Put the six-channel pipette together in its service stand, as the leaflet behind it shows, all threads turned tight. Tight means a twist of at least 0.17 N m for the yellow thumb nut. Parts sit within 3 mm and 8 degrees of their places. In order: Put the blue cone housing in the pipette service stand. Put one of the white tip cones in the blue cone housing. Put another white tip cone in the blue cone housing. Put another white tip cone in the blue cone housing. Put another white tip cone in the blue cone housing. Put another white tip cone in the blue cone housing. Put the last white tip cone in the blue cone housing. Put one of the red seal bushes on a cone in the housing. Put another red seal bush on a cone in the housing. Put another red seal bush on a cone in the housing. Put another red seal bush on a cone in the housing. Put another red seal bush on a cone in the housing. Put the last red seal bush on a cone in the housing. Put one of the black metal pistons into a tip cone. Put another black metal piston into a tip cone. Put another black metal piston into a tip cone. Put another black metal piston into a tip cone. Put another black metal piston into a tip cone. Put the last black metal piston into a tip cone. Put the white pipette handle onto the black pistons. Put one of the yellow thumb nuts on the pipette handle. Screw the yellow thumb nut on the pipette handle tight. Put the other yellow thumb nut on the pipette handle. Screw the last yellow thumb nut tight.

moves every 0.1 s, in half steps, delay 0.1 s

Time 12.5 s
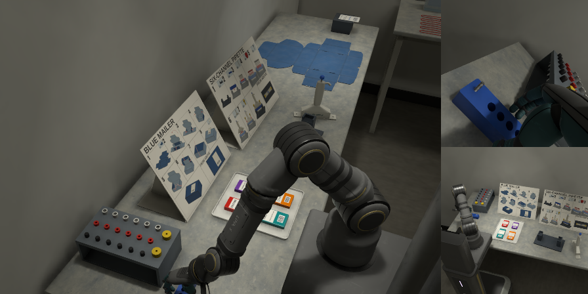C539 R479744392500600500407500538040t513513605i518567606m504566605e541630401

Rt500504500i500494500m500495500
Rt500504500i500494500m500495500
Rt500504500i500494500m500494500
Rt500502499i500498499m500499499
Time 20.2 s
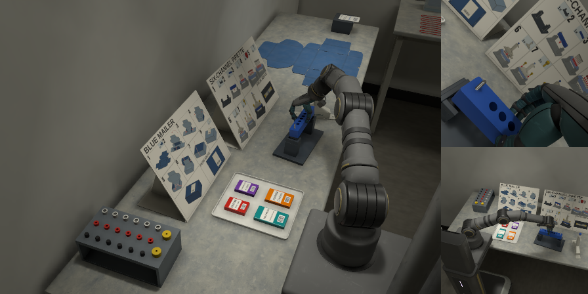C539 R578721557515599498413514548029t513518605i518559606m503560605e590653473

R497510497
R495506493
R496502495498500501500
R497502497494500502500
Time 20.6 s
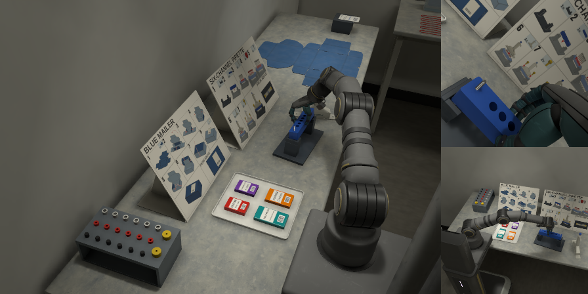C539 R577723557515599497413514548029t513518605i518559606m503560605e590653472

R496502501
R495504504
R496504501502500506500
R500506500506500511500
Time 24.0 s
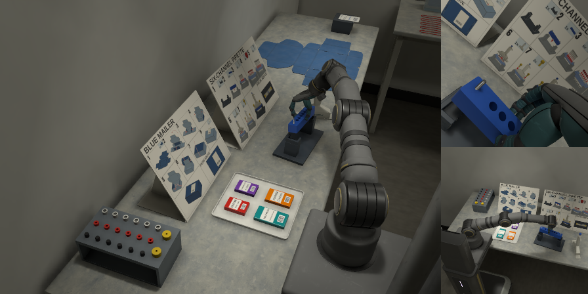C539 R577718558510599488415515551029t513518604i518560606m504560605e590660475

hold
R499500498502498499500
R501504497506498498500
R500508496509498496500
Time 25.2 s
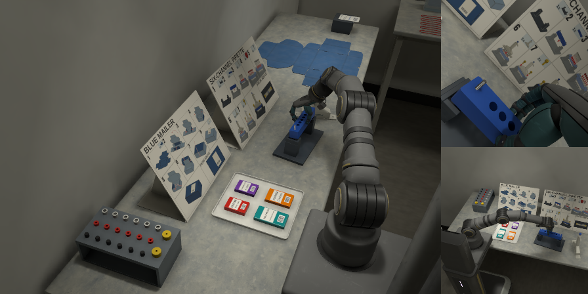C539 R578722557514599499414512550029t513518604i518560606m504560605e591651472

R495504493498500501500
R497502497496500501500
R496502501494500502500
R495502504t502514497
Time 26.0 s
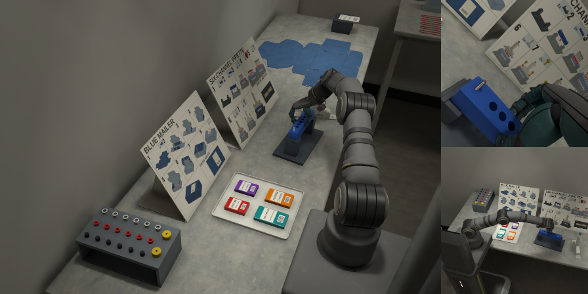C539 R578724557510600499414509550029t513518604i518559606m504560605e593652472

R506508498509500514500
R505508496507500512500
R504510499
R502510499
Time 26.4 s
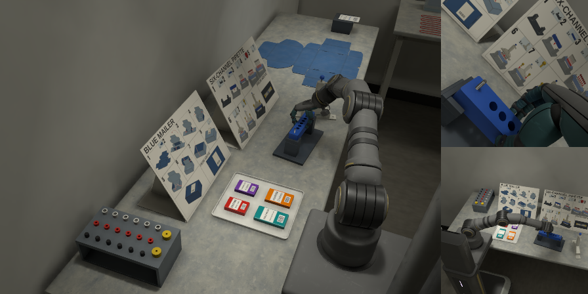C539 R578726557502600503414500550029t513518604i518560606m504560605e596652471

R500508500501500502500
hold
hold
hold
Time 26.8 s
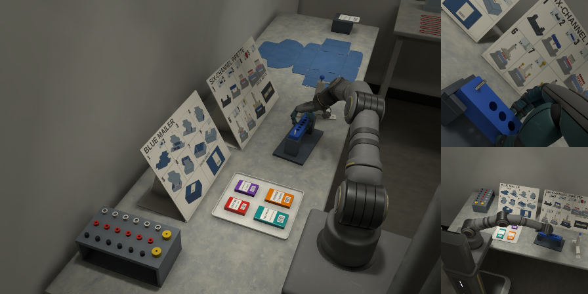C539 R579727557501600504414499550031t513517605i518560606m504561606e597652471

Rt501508499i499495499m500497500
Rt500501500i500499500m500499500
Rt500499500i500501500m500501500
Rt500499500i500502500m500502500
Rt500498500i500502500m500502500
Rt500497500i500502500m500503500
R497500499t500493500i500507500m500507500
Rt500495500
hold
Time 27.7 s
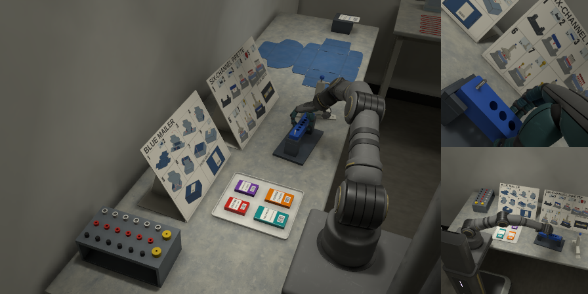C539 R579727556501600504414499550044t513511605i518567606m504568606e597652471

Rm499501500
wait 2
R500494500
R500486500
R500470500
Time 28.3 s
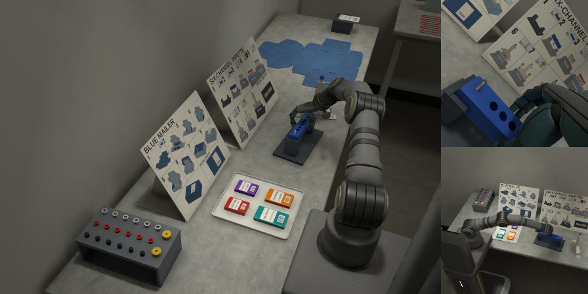C539 R579727556501600504414499550046t513510605i518569606m503569606e597652471

R497452499
R497448499
R497462499
hold
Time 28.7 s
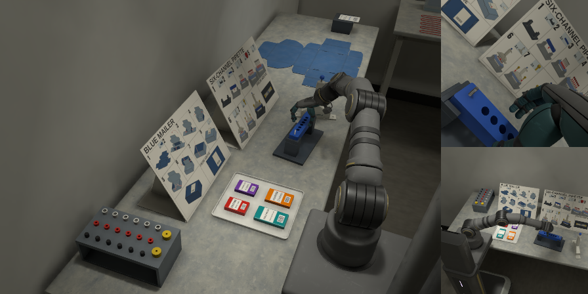C539 R579720556501600504414499550046t513510605i518569606m503569606e596649470

hold
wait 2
Rm500499499
Rt500496500i499505500m500492496
Rt499488500i497513500m500478485
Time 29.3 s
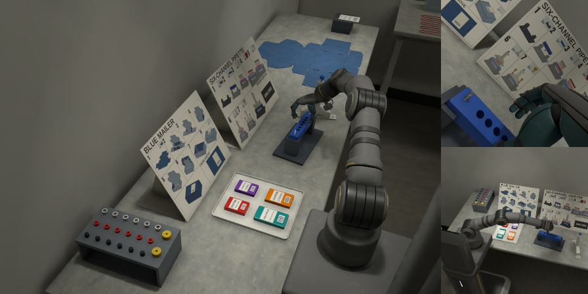C539 R579719556501600504414499550046t513510605i518569606m503568605e596649470

Rt500483499i496517499m501471470
Rt500484499i496514498m502478466
Rm501490474
Rt500495499i499503499
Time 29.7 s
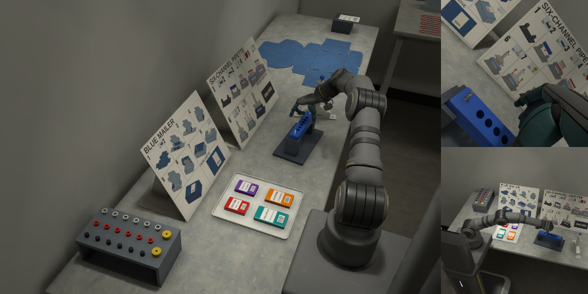C539 R579719556501600504414499550058t513492604i513587605m505538572e596649470

Rm500499494
hold
R489500489500498500500t500508501i500495502
R471500468500494500500t500511497i500490499
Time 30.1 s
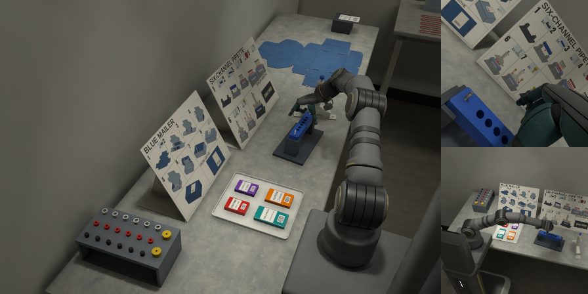C539 R579719556501600504414499550060t513490603i513589604m505536563e596648470

R449500444500488500500t500511494i500489495
R429500420500484500500t500511488i500489488
R417500405500482500500t500511489i500490488
R409500395498480501500t500512492i500490492
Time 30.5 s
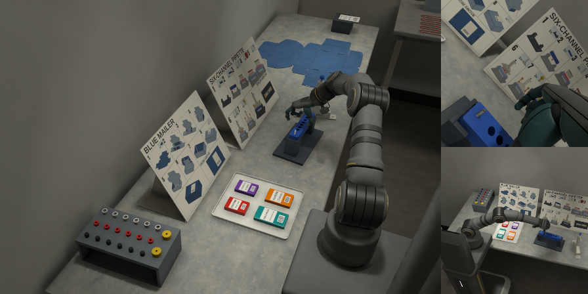C539 R571719547500600504411498545036t513506596i513573597m505536563e595639464

R408500392497478499500t501511497i501489497
R407500390497478499500t501507499i501490499
R407500390498478501500i501495500
R407502390498478501500i501495500
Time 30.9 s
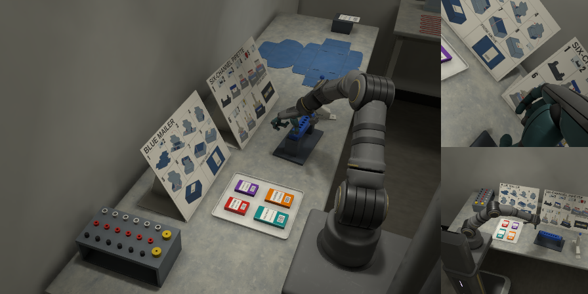C539 R556719530500600504406499534019t514517591i514560592m505536563e592629456

R409502391498478501500
R409502391497478499500t500501500i500498500
R409500391497478499500t500503500
R408500392498478501500t500500499i500499499
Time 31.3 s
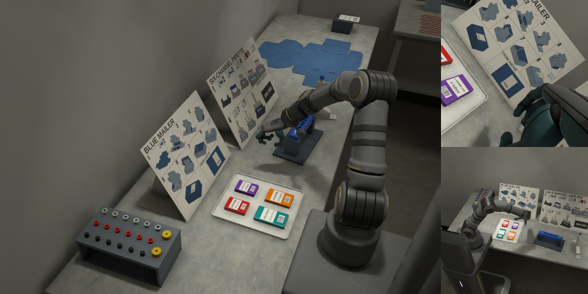C539 R543719514500600503403499524016t514518591i515557592m505536563e589625451

R408500392498478501500t500502499i500496499m500500499
R408502392498478501500t500501500i500499500m500501500
R408502392498478501500t500503499i500498499m500500499
R406502392498478501500t500501500i499502500m500500501
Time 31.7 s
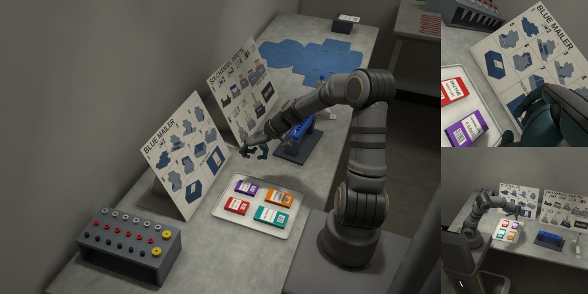C539 R527719494499600502401499510013t514521590i515555591m505536562e584620444

R406502392498478501500t500501500i500502500
R406500392498478501500
R406500392499478498500
R405500395499478498500
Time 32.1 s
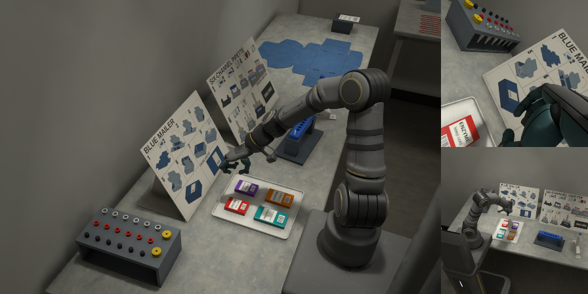C539 R511720477499600502400499498012t514522590i515557591m505536563e579619441

R405500395498478501500
R403500396498478501500
R403500396498480501500
R403502396498480501500
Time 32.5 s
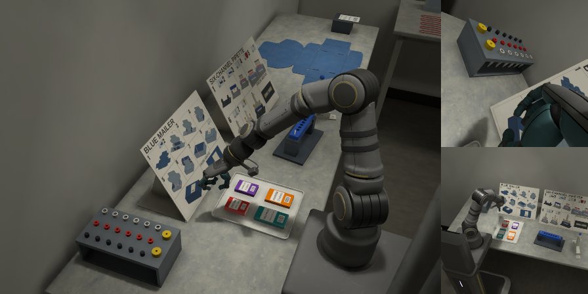C539 R496720459500600501401500486012t514522590i515557591m505536563e572620440

R400502399498478501500
R395502405500478500500
R391504415500480500500
R389508429500482500500
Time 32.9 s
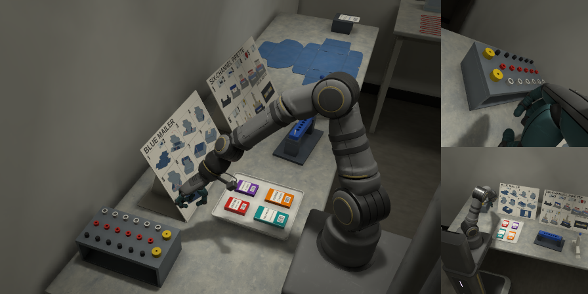C539 R480720443500600500403500474012t514522590i515557591m505536563e560623439

R395514444498482501500
R411524457498484501500
R436528471501488502500
R464520484
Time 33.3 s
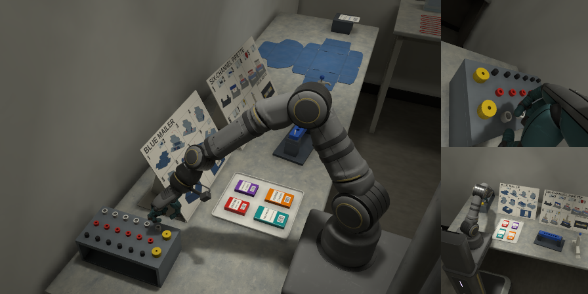C539 R464723434500600500406500465012t514522590i515557591m505536563e548630438

hold
R496502500
hold
hold
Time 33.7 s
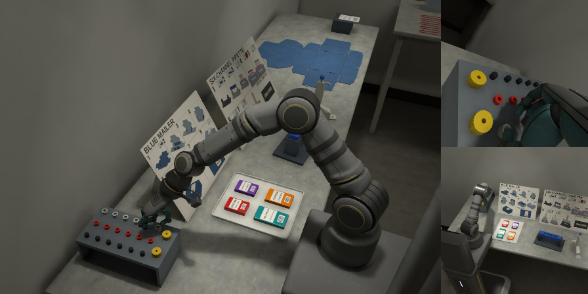C539 R460725432499600500407500463012t514522590i515557591m505536563e546631438

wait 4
R505502507497500499500
R508506510
R508516510
R504524505
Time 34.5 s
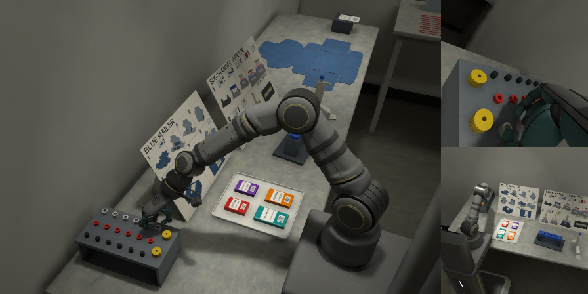C539 R461726433500600500407500463012t514522590i515557591m505536563e547632439

R501524502
R501518502t501502500i500498500
R501510502t500505500i500496500
Ri500496500
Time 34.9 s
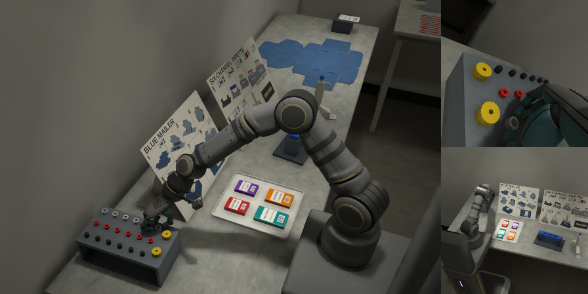C539 R461729433500600499407500463011t514523590i515556591m505536563e546634441

Rt500503500i500496500
Ri500495500
Rt500501500
Rt500499499i500499499m500500499
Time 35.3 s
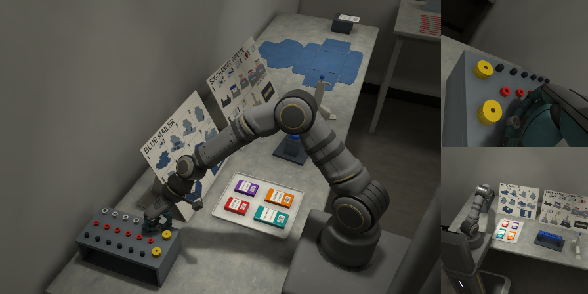C539 R461729433500600499407500463005t514526591i515552592m505536563e546634441

Rt501502498i501497498m500500498
R501500502t501505497i501495497m500500497
hold
Rt501506498i501494498m500500497
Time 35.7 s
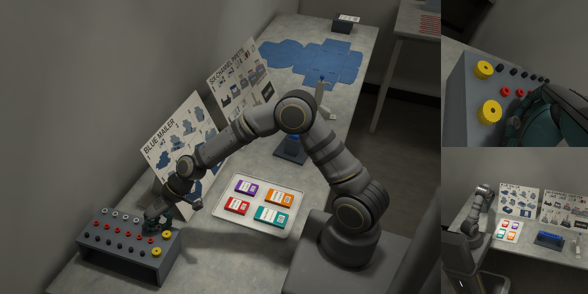C539 R461730433500600499407500463004t515527589i515551591m505536560e546634441

R501482502
R501452502m500500497
R501420502i501493497
R501396502m500500497
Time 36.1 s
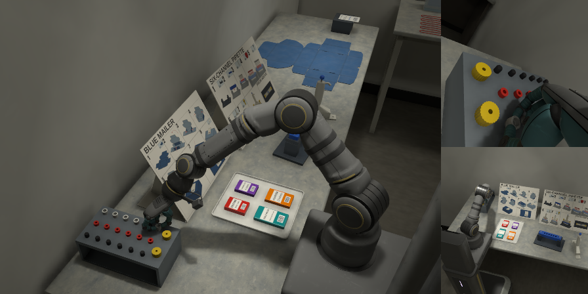C539 R461726433500600499407500463004t515527590i515551591m505536557e547631439

R511396513500506500500
R530412534500512500500
R553436561500520500500t500504499i500496499m500501498
R571458586500524500500t500502499i500498499
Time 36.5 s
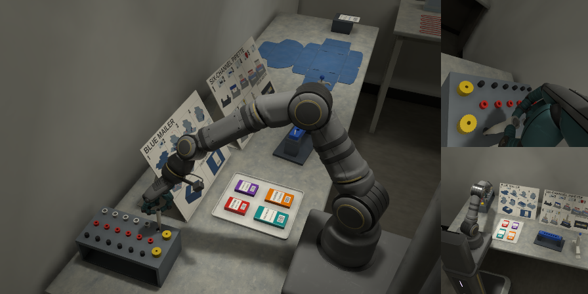C539 R464710436500600500406499467004t515527590i515550591m505536555e555623434

R583476601500528500500m500501500
R588488608500528500500
R589496610500528500500
R589498612500530500500
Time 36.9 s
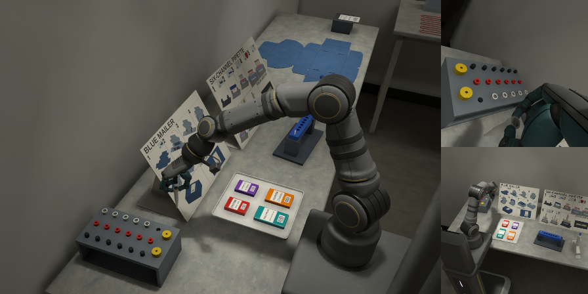C539 R477706452499600500402499481005t514527590i515551591m505537554e565619433

R589500612500530500500
R591500611500530500500
R591500611500530500500
R591498611500530500500
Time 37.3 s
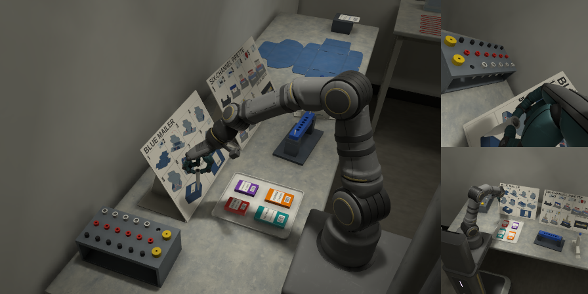C539 R491706470499600500400499498005t514527590i515551591m505538554e571618434

R591498611500530500500
R589498610500528500500
R589500610500528500500
R591500609500530500500
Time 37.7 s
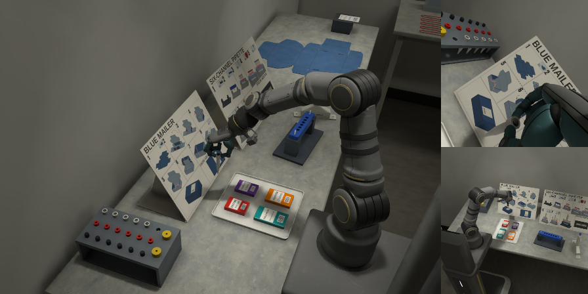C539 R506706488498600500401498514005t514527590i515551591m505538554e575618437

R591500611500530500500
R592500608500530500500t501503500i501496499m500500501
R592498608500530500500i501497499
R592500608502530499500
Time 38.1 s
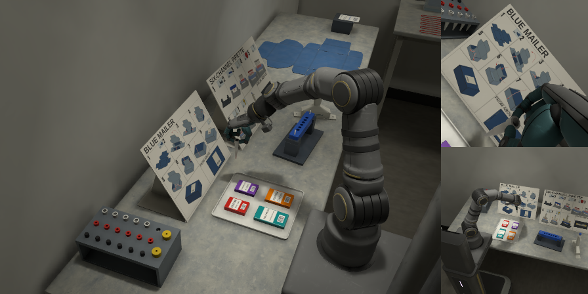C539 R520706506498600500405498531005t515527590i515550591m505537555e577620442

R594498608502530499500t500504498i500497498
R594500608502530499500t500505498i500496498m500500499
R595500605500530500500i500495498
R595500605500530500500t501506498m500500498
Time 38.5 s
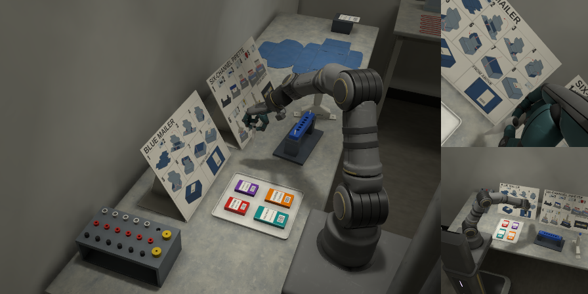C539 R535706524498600500411498546004t514527590i515550591m505538555e580624449

R597498604500530500500t501506497i501494497
R597498602503528501500t501507497
R600498599503528501500i501493497
R605500595502530499500
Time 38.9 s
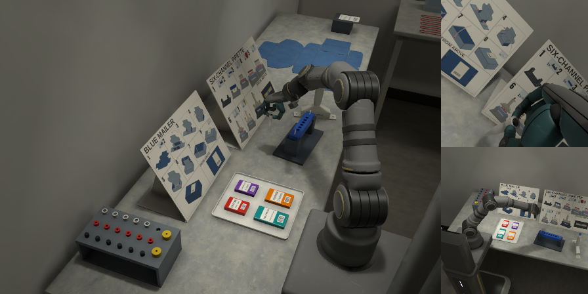C539 R551705541497600501420498560004t514527590i515550591m505537553e583630457

R609500589502530499500
R612500586502530499500
R611502580502528499500
R607504575502528499500
